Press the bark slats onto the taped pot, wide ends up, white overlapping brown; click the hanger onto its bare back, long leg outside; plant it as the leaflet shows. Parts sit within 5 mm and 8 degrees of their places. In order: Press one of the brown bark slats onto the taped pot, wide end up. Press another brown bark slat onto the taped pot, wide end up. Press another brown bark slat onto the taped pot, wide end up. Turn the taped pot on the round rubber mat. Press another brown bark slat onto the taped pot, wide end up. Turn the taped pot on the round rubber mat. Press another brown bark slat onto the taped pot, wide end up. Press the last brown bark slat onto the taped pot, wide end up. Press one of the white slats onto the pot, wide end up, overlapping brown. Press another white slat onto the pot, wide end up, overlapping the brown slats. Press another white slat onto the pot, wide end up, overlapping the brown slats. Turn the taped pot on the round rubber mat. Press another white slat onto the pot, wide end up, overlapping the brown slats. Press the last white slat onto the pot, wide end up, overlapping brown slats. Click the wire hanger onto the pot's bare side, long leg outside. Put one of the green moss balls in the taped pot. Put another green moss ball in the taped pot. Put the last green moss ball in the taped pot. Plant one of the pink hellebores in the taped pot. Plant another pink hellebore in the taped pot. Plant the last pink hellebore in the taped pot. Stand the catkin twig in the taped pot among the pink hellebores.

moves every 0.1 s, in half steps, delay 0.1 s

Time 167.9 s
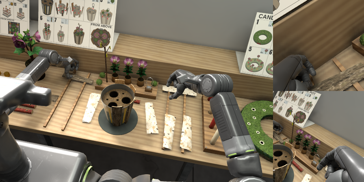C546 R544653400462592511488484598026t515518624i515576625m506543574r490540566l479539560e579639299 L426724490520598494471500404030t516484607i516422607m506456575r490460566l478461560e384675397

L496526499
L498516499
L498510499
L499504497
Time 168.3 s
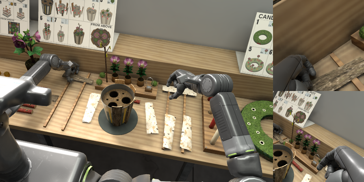C546 R544654400462592511488484598026t515518624i515576625m506543574r490540566l479539560e579639299 L426730490520598494471500404030t516484607i516422607m506456575r490460566l478461560e386677396

hold
L496498499
Lt500498499i500503500
Lt501492499i501508500
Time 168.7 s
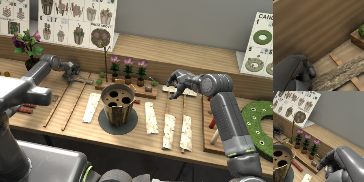C546 R544653400462592511488484598026t515518624i515576625m506543574r490540566l479539560e579639299 L426731490520598494471500404030t516484607i516422607m506456575r490460566l478461560e386677396

Lt501488499i501512500
Lt501493500i500503500
Lt500499499i500501499m500500499r500500499l501500499
Lt500498498i500502498m500500497r500500497l501500497
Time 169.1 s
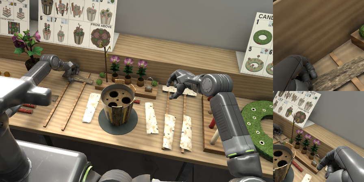C546 R544653400462592511488484598026t515518624i515576625m506543574r490540566l479539560e579639299 L426731491520598494471500404021t516478607i517428608m506456575r490460566l478461560e386677396

Lt500497499i501504499
L499496497t500495499i501505499m500500497r500500497
L499490497t500494499i501506499m500500497r500500497l500500497
L496482499t501493498i501507498m500500497
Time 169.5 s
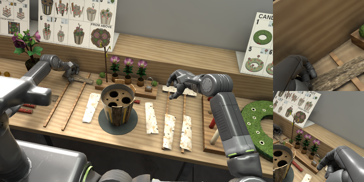C546 R544654401462592511488484598026t515518624i515576625m506543574r490540566l479539560e579639299 L426731490520598494471500404021t516478606i517428607m506456572r490460563l479461557e386677396

L496472499t501492498i501508498m500500497r500500497
L499460497t501494498i501506498m500500497r500500497l501499498
L499454497t500496499i500504499m500500497l501499498
L498458499m500500497r500499498
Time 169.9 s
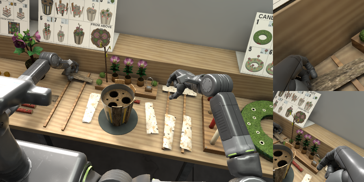C546 R544654400462592511488484598026t515518624i515576625m506543574r490540566l479539560e579639299 L426726490520598494471500404021t517478606i517428608m506456568r491460560l479461554e384676396

L496468499m500499498l500499499e490484505
L499482497r499498500e492488503
Le497494501
hold
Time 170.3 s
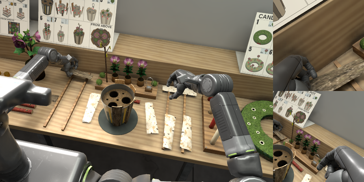C546 R544653400462592511488484598026t515518624i515576625m506543574r490540566l479539560e579639299 L426720490520598494471500404021t517478606i517428608m506455565r490459558l479459553e382674397

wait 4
L496496499
hold
hold
hold
L497492492506504500500
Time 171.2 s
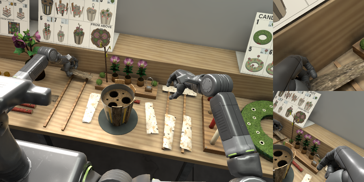C546 R544654400462592511488484598026t515518624i515576625m506543574r490540566l479539560e579639299 L426720490520598494471500404022t517478606i517428608m506455565r490458558l479459553e382674397

L498484484513510501500
L495474473523518500500
L495464462532526499500
L496456449540532500500
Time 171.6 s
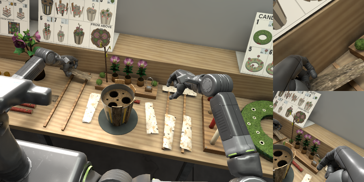C546 R544654401462592511488484598026t515518624i515576625m506543574r490540566l479539560e579639299 L426716487519598504463511408022t517478606i517428608m506455565r490458558l479459553e375678394

L499450440546534503500t500495499i501505498r500499499
L503450435548536503500t500494499i501506498m500500499r500499498l500499499
L509450433548536503500i501507497m500500498
L513454432547536505500t500492498
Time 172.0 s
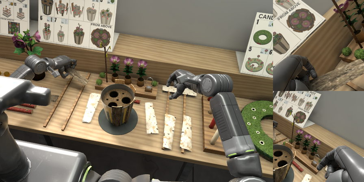C546 R544653400462592511488484598026t515518624i515576625m506543574r490540566l479539560e579639299 L426706476521593530442537427021t517478607i517428608m506455564r490457557l479459552e358687385

L516458429548536508500i502508497l500500499
L521464429548534508500t500491497
L525468428548534510500i501508497r500499499
L530472426548534510500
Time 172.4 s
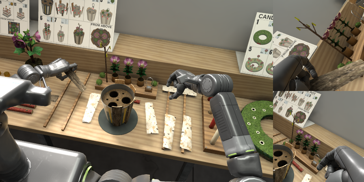C546 R544653400462592511488484598026t515518624i515576625m506543574r490540566l479539560e579638299 L430698463526579555425553459021t517478607i518428608m506455563r490457557l478458551e346690376

L535474426547536511500
L537480426546536513500
L539482427546536513500
L544486425546536513500
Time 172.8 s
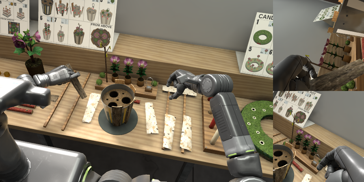C546 R544653400462592511488484598026t515518624i515576625m506543574r490540566l479539560e579638299 L438692449535561571415553497021t517478607i517428607m506455563r490457556l478458551e339688371

L546490425544536513500
L548496424544538515500
L550500425544540515500
L552506430542538514500
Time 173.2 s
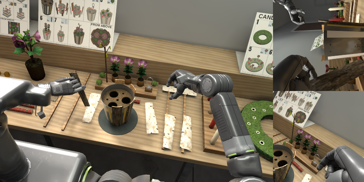C546 R544653400462592511488484598026t515518624i515576625m506543574r490540566l479539560e579638299 L448690434549541577414539534021t517478607i517428607m506455563r490457556l478458551e334681372

L552512432542538514500e515406555
L555520429540540513500e531422554
L557524428538544512500e544434553
L557530436534542511500e554452550
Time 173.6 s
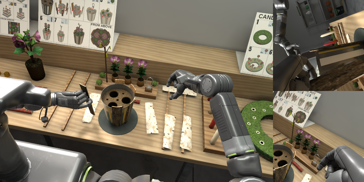C546 R544653400462592511488484598026t515518624i515576625m506543574r490540566l479539560e579639299 L460692419566525571425517564021t517478607i517428607m506455563r490457556l478458551e336664382

L553534452529536509500e559468546
L544534474519524505500e555486536
L536528490512514502500t500494498i501506498e548496527
L523522500t500496499i501504499e532504517
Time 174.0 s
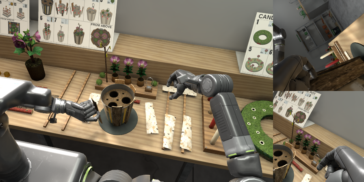C546 R544653400462592511488483598026t515518624i515576625m506543574r490540566l479539560e579639299 L471699411579517558441500581021t517478607i517428607m506455563r490457556l478458551e347658391

L511516504500502500500m500500501r500501501l500500501e518504509
L505506504t499496499e509504504
Lm500500502e504502501
hold
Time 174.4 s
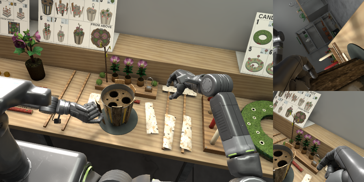C546 R544653400462592511488484598026t515518624i515576625m506543574r490540566l479539560e579639299 L474702411580516557442499582021t516478607i517428608m506455564r490457557l478458551e352659393

hold
hold
L499498502
L503500503
L508502507497498501500
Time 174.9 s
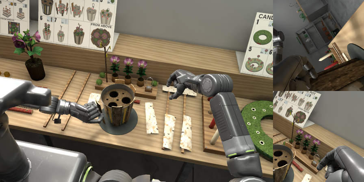C546 R544653400462592511488484598026t515518624i515576625m506543574r490540566l479539560e579639299 L474702412580516557442499582021t516478607i517428608m506455565r490457557l478458552e352659393

L513504511496498500500
L513502511
L512502509497500501500
L511500506
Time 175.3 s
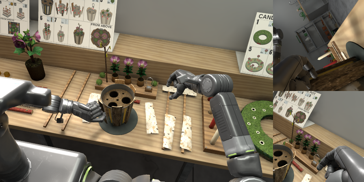C546 R544653400462592511488484598026t515518624i515576625m506543574r490540566l479539560e579639299 L477703414580518558441500581021t516478607i517428608m506455565r490457557l478458552e355659394

L506500507
L504498506
hold
L502498501503500497500t501496499i500504499r500500501l501501501
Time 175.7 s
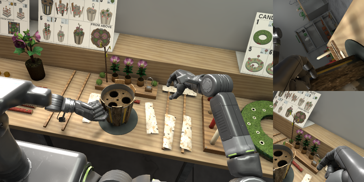C546 R544653400462592511488484598026t515518624i515576625m506543574r490540566l479539560e579639299 L478703415580519557441501581022t516478607i517428608m506455565r490457557l478458552e357659395

L502498501505500493500t501495499i500505499m500500499l501500500
L500500500505500491500t501494498i500506498r500500499
L499498502505500493500t501493498m500500498
Lt501492498i501507498
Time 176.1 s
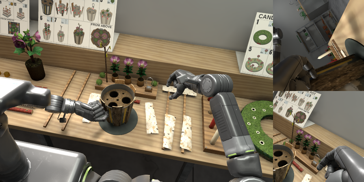C546 R543653400462592511488483598026t515518624i515576625m506543574r490540566l479539560e579639299 L479703415580515558442500581022t516478606i517428608m506455564r490458558l478459552e357661395

L499498502501498498500i501508497l500500499
L499498502
Lr499499499
Lt502491498
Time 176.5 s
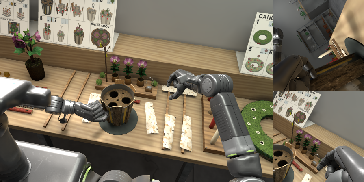C546 R544653400462592511488484598026t515518624i515576625m506543574r490540566l479539560e579639299 L479703415580513558441500581022t516478606i517428607m506455563r490458556l478459551e356663394

hold
Lt501496499i501504499
L498498499t499500500i500501500r501501500
L498496499t500499500
L498494499
L498490499t500499500
L498488499
hold
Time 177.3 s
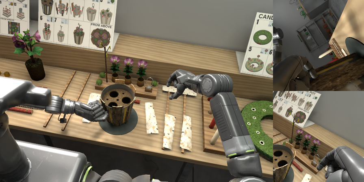C546 R544653400462592511489484598026t515518624i515576625m506543574r490540566l479539560e579639299 L479702415580513559441500581022t516479607i517428608m506455563r490458556l478459551e356663394

L497494501
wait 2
Lt499498499
Lt499502499i500498500
Lt497506500i499493500m500501503r500501502l500501501
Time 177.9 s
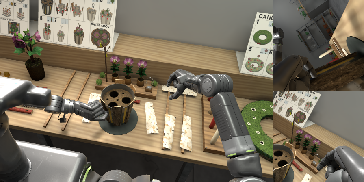C546 R544653400462592511488484598026t515518624i515576625m506543574r490540566l479539560e579639299 L478702415580513558441500581022t516479607i517428608m506455563r490458556l478459551e356662394

L498498499t497507500i498492500m500500506r500501504l500501503
Lt500505501i499494500m500500506l501502506
Lt502501500i500499500m500500506r499501506l500500504
Lt502500500m500501505l500500502
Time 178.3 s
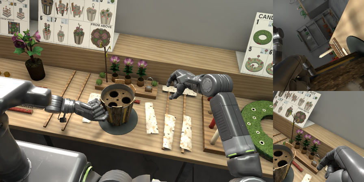C546 R544653400462592511488484598026t515518624i515576625m506543574r490540566l479539560e579639299 L479702415580513559441500581032t514485607i516420607m506456568r491459559l478460554e356662394

Lm500501504r500501505l500500502
Lm500500503r500500502
Lr500500502
Ll500500502
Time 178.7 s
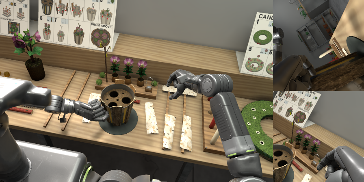C546 R544653400462592511488484598026t515518624i515576625m506543574r490540566l479539560e579639299 L478702415580513559441500581031t515485607i516421608m506456574r490460565l478460557e356662394

L496498499r500500501
L493498495
L486496491l501500501
L476494484
L465490480t500501501i500500501
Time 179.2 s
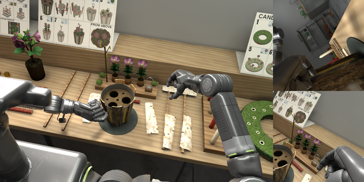C546 R544654400462592511488484598026t515518624i515576625m506543574r490540566l479539560e579639299 L477702414580513559441500581031t515485607i516421608m506456574r490460566l478460559e354662393

L449486483495496502500
L436480493487488506500
L427478513477478509500
L420480531472470511500
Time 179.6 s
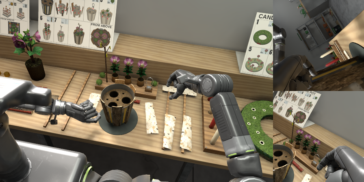C546 R544653400462592511488484598026t515518624i515576625m506543574r490540566l479539560e579639299 L468699411578517561438503578032t515485608i516421608m506456574r490460566l479460559e345660389

L419484544466464511500
L417490550462458509500
L421496551459456506500
L421502549461456502500
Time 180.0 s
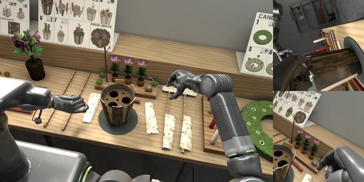C546 R544653400462592511488483598026t515518624i515576625m506543574r490540566l479539560e579639299 L451697420559537572420513559032t515485608i516421608m506456574r490460566l479460559e332658380

L423506545461456500500
L423512544460456500500
L427514545460454498500
L430516544463454497500
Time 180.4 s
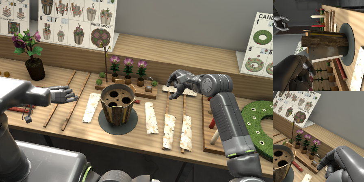C546 R543653400462592511488484598026t515518624i515576625m506543574r490540566l479539560e579639299 L435699429536558573407525527032t515485608i516421608m506456574r490460566l479460559e325666370

L433520541463454497500
L438520539463454497500
L443524538463452497500
L445524537465452495500
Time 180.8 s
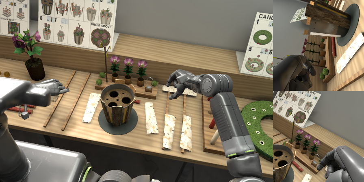C546 R543653400462592511488484598026t515518624i515576625m506543574r490540566l479539560e579639299 L421704437516576563405529489032t515485608i516421608m506456574r490460566l479460559e323669366

L449526534467452496500
L453526533467452496500
L458528531469450497500
L461526530471448498500
